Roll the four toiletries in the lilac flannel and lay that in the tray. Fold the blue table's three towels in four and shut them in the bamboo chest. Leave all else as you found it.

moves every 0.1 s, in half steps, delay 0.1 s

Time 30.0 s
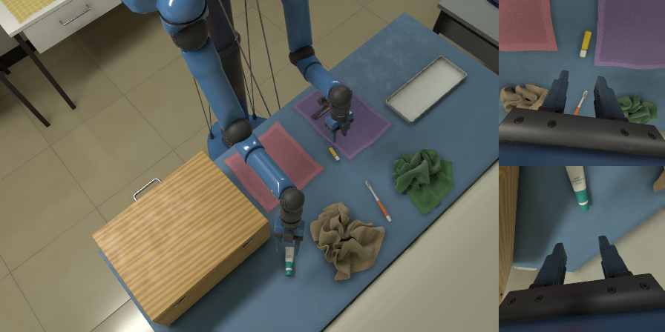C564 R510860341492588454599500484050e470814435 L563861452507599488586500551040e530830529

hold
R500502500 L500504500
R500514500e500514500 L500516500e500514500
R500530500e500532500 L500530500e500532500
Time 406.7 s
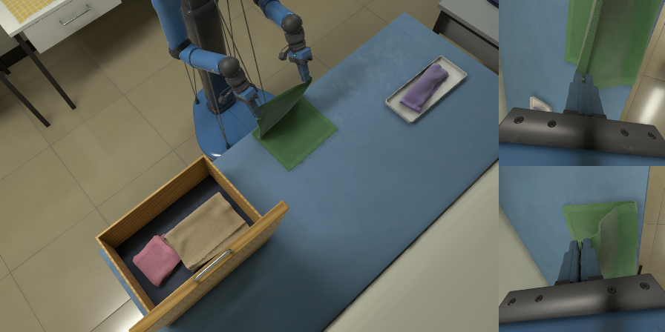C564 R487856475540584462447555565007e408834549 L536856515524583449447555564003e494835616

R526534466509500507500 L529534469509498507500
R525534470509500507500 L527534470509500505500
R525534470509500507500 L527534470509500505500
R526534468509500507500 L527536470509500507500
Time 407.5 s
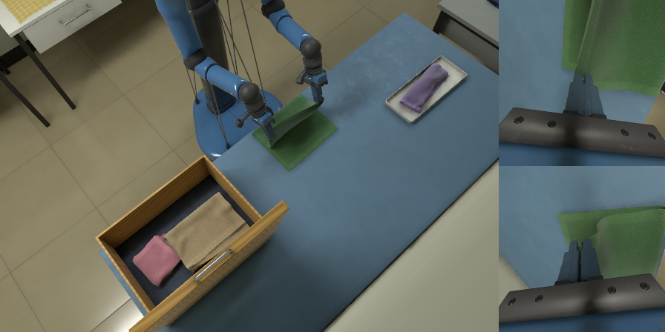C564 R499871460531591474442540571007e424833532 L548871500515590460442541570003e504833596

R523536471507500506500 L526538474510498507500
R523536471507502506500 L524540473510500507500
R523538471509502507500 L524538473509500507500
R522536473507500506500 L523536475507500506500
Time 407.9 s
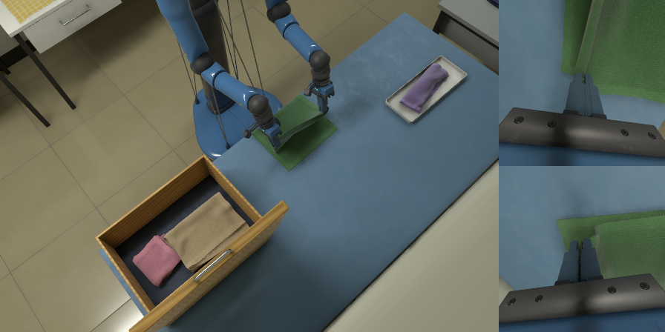C564 R504880454526594479440532573007e432830524 L553880494510594466440533573003e510829586

R519532476505500504500 L520534479507500504500
R517532478505500504500 L518534480505500504500
R514528479505500504500 L517530484505500504500
R508516486 L511518491
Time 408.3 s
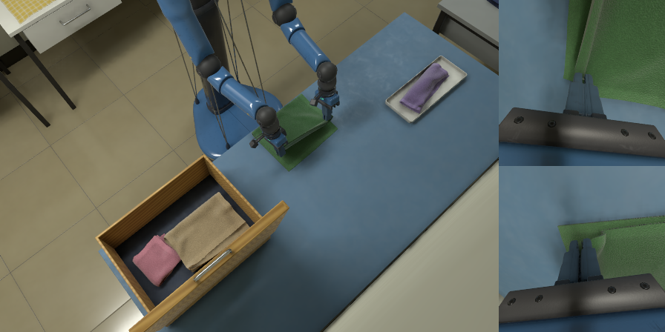C564 R509887449523596484439527574007e439826516 L558887489506595470439527574003e515825577

R502506494
hold
hold
R505508489498500499500 L502510494501498498500
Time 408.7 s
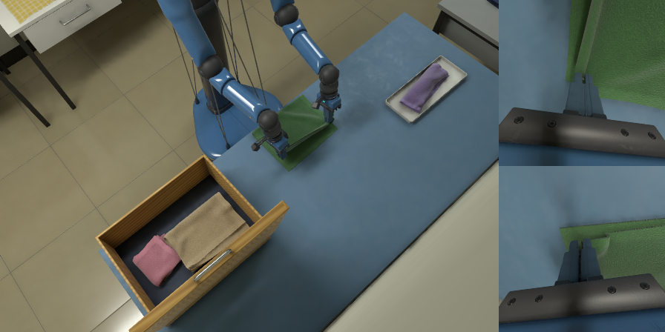C564 R509889447522596485439526575007e441824514 L559889488506595471439527574003e517823575

R513520475496500499500 L506522485499498498500
R515524467497500497500 L507526481497500497500
R514524471497500497500 L507522481
R509514482 L505512489499500498500
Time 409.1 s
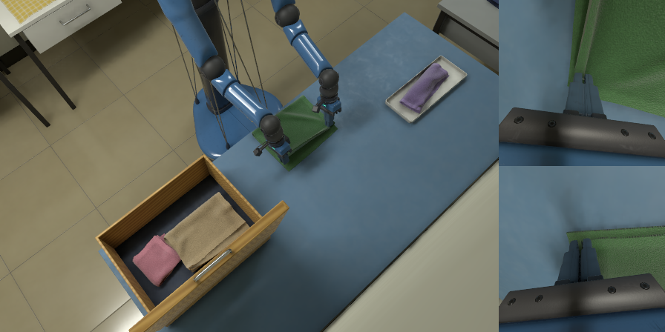C564 R512893442523596483439528574007e444822511 L560893485507595469439529574003e518822572

R502502494
L499500504
hold
hold
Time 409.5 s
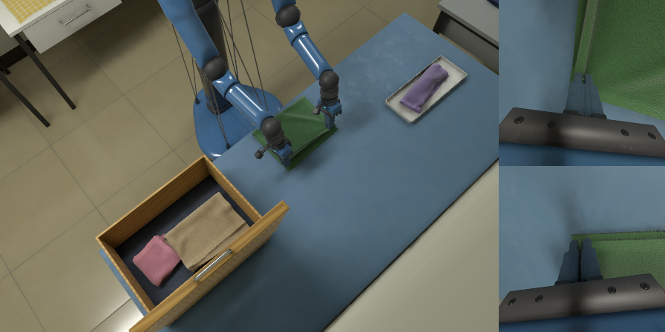C564 R513894441524595482439529574007e446820508 L560894484508594468439530573003e518821571

R500502500500502500523 L500500500502500501527
R501500498 L502500501
R501498498500500500525 L504500501500500500529
R501496496499500498500 L504498501
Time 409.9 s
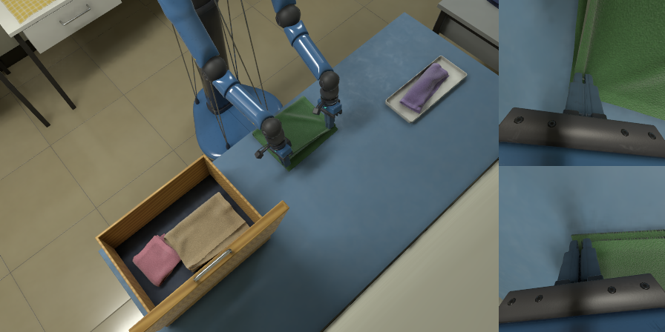C564 R513894441524595482440529574008e446820509 L561894484508595469439529574011e518821571

R504498495497500497500 L503496497499500498500
R509496490495500496500 L510494486495500495500
R515494483493500494500 L518494480493500494500
R516492480493500494500 L523494477493500494500
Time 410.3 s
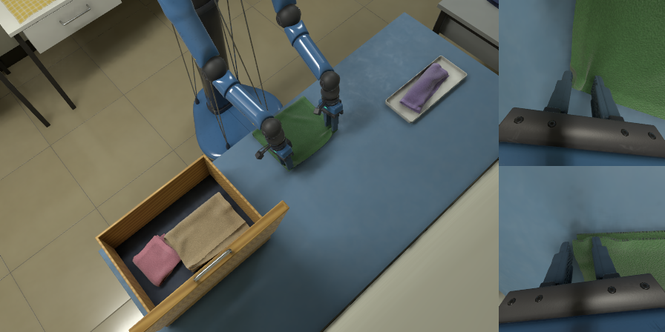C564 R514893439526594479440533573032e446820508 L562893482510594466440533573032e519820570

R516490480493500494500 L520492479493500494500
R512478487 L514478487497498495503
R505466495498500499504 L507466498501498496504
R502458501 L503460503501498496500
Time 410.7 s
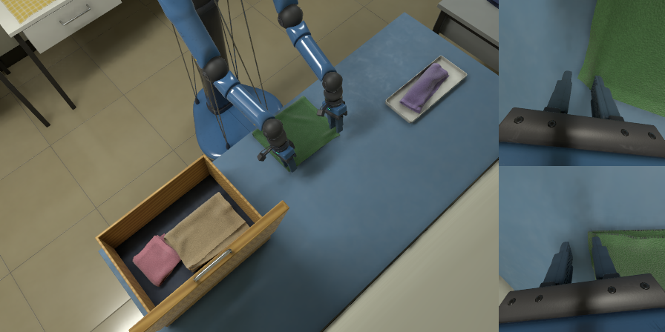C564 R517890435529593476441537572032e447819507 L567890478514592464440537571032e520818568

R501462502 L503464503503498497500
R502476501 L502478501
hold
L500500500
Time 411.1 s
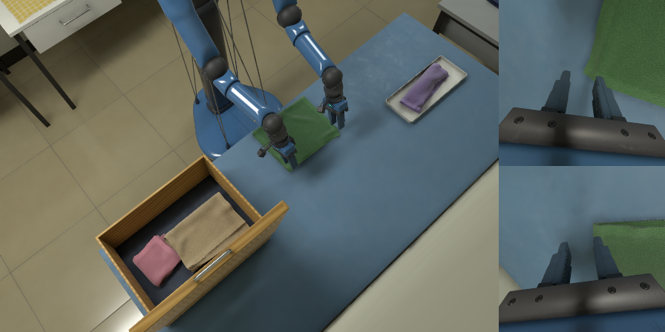C564 R518883435529592475441538572036e447819508 L567883479516592465440537571036e520819569

hold
hold
hold
hold
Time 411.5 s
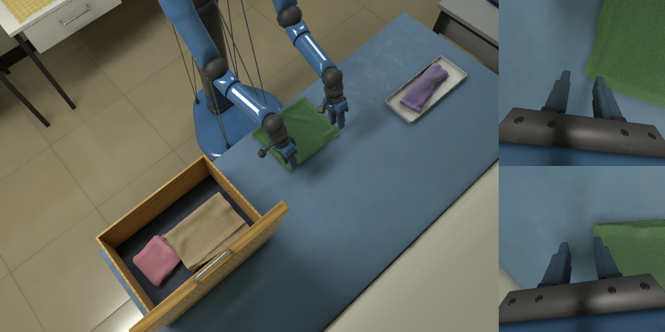C564 R518883435529593475441537572036e447819508 L567884478516592465440537571036e520819569

hold
R498500501
hold
hold
hold
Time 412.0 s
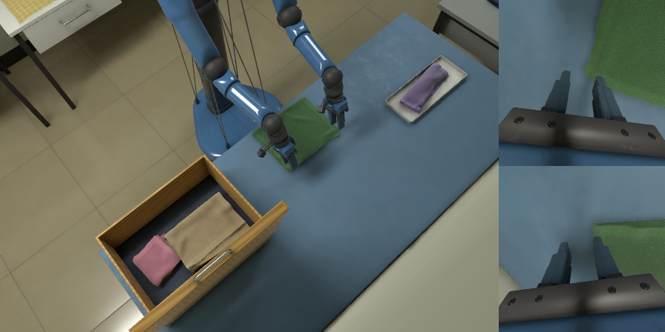C564 R518883435529593475441537572036e446820508 L567884479516592465440537571036e520819569

R501500542505510497503 L497500520503512497503
R502502584508520494504 L493500540507522496504
R501502602508524492500 L493502548509526496500
R501500602508526492506 L495500546507526496506
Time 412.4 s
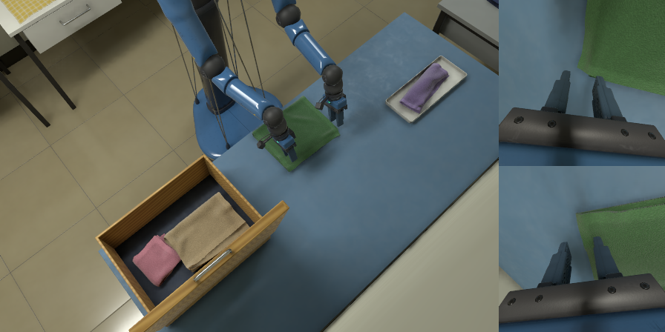C564 R518884447529593476450536578039e444823514 L566884484514593467449536578040e519821572

R501502600510526492500 L495502546507526496500
R502504596510524492500 L496504545509526496500
R502504596510524492500 L495504542509526496500
R502504596510526492504 L494502544509526496504
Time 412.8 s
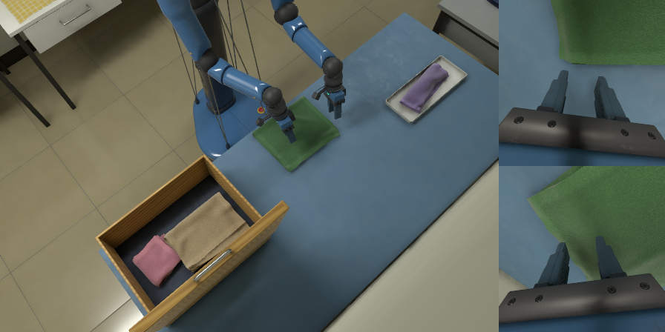C564 R519884469530592477468533589042e436830527 L565884494511595470467532589042e517825578

R502502596508526492500 L495502546509526496500
R502502598508524492500 L495502546509526496500
R502502598510524492500 L495502546507524496500
R502502596510524492504 L496502545507524496504
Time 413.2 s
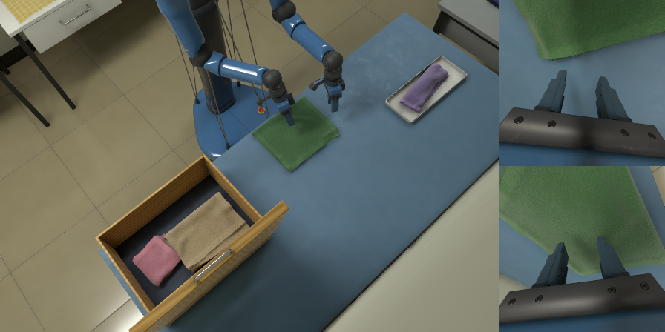C564 R519885490531592477488528595046e429833536 L564885504508596474487526596046e515828584

R502502596510524492500 L496504545509526496500
R502504596510524492500 L496502545510526494500
R502504596510524492500 L496502545510526494500
R500502598510526494504 L496502545509526496504
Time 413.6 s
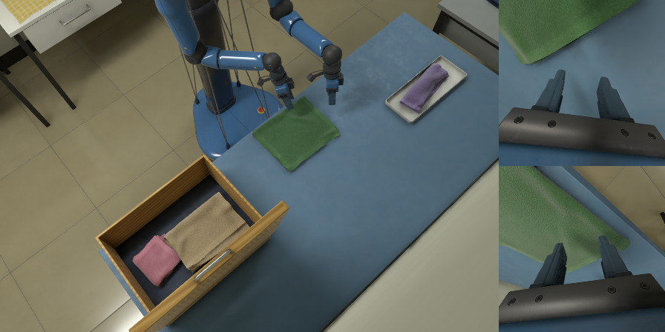C564 R520885511532592477507522597050e424834542 L564885514507598479507520598050e512830590

R502500598510526492500 L496502545509526496500
R502502590510522492500 L497502543507524496500
R500502554505514495500 L497502526505514497500
R500500516
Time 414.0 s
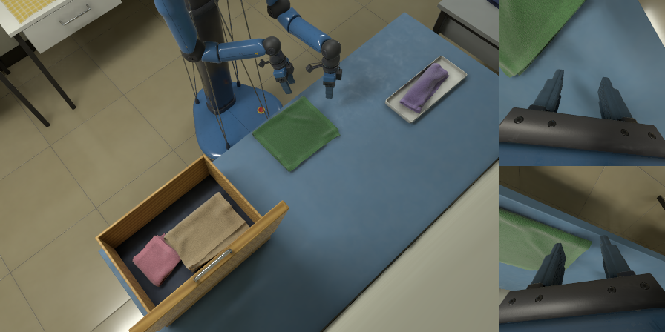C564 R521885531533592477525514596054e421834544 L563886523507598483525514596054e510832595

R500500500502500501500
L501500498
hold
hold
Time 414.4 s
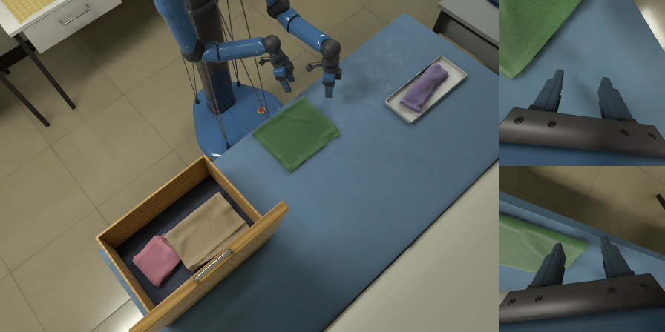C564 R521886532533592478526514595054e421834545 L563886523507599484526514596054e509832595

B499502497
B500509489
B501519478
B503528466
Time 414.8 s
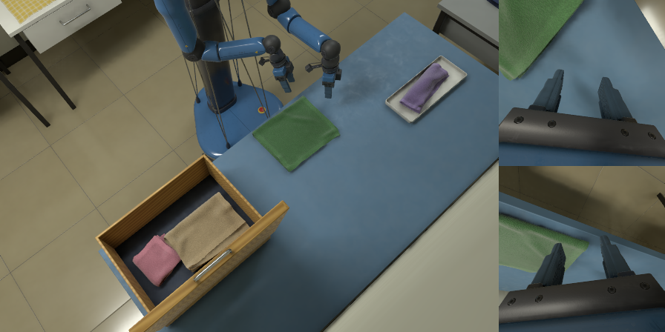C564 R520885531533592477528513595054e422834546 L563886522507599484528513595054e510832595

R507502504 B504536456
B505544447
L504500501 B506550440
B507553434
